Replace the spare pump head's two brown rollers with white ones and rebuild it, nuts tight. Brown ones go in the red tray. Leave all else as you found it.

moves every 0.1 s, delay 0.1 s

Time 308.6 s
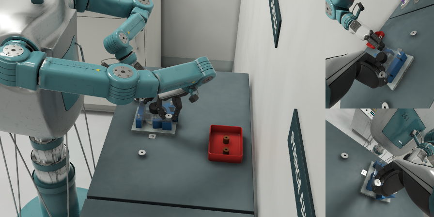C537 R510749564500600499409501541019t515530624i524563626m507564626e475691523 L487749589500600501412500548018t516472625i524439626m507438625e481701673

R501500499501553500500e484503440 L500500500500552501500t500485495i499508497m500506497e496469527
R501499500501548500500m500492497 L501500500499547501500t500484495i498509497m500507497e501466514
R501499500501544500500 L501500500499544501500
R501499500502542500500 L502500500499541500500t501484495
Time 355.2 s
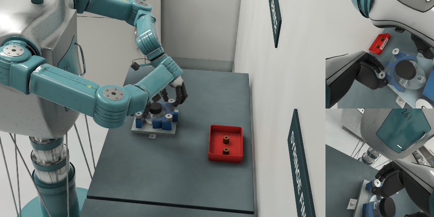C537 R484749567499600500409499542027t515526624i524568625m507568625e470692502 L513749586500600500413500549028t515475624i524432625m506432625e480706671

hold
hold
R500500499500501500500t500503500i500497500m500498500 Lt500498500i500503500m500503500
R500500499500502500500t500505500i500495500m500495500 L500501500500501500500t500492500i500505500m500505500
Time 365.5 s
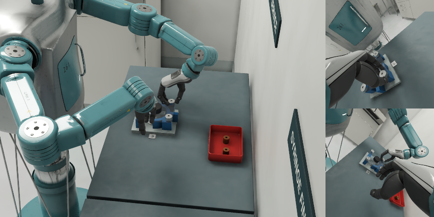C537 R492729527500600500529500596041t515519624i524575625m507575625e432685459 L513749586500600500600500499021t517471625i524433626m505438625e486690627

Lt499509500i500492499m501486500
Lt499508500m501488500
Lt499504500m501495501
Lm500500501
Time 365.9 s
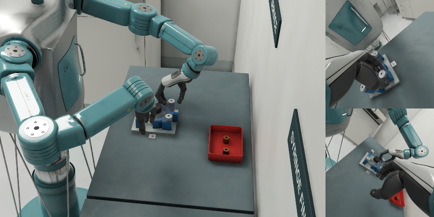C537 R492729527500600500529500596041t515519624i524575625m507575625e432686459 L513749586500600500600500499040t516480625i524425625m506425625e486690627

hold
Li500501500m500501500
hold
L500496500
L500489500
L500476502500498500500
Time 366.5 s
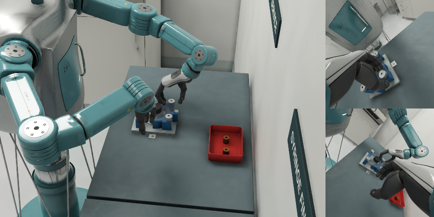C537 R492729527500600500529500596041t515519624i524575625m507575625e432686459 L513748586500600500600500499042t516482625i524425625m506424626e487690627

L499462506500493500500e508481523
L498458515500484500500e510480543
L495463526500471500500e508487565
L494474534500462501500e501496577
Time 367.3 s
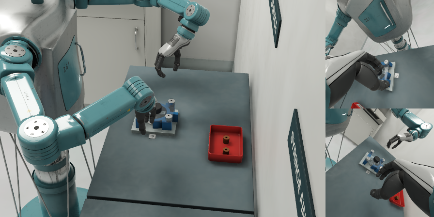C537 R492729527500600500529499596041t515519624i524575625m507575625e432685459 L509727603501600500577499564042t516482625i524425625m506425626e486683670

L493500536500458500500e464497563
L493500535500460500500e461494556
L494500532499463501500e462495545
L495502525499470501500e468496533
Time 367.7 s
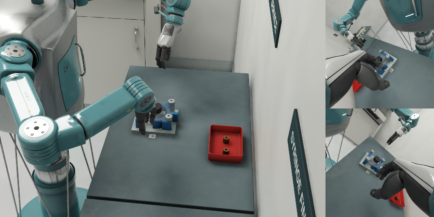C537 R492729527500600500529500596041t515519624i524575625m507575625e432686459 L506727619501600501526499597042t516482625i524425625m506425626e472682696

L497505516500481500500
L499506508500491500500
hold
hold
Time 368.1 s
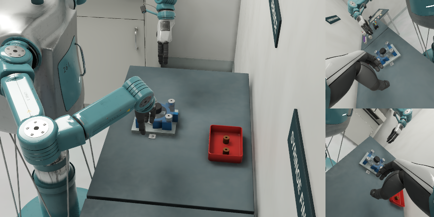C537 R492729527500600500529500596041t515519624i524575625m507575625e432686459 L505728626500600500495500600042t516482625i524425625m506425626e462681706

hold
hold
hold
hold
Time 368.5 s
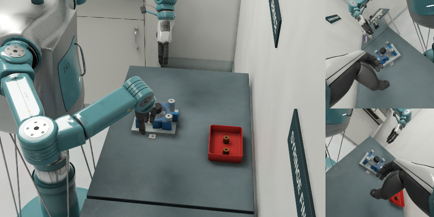C537 R492729527500600500529500596041t515519624i524575625m507575625e432686459 L505729626500600500495500600042t516482625i524425625m506425626e462681706

hold
hold
hold
hold
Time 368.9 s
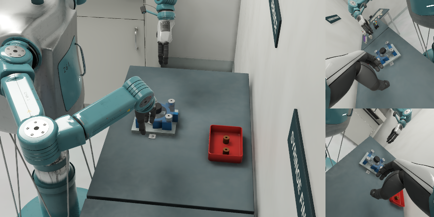C537 R492729527500600500529500596041t515519624i524575625m507575625e432686459 L505729626500600500495500600042t516482625i524425625m506425626e462681706

done
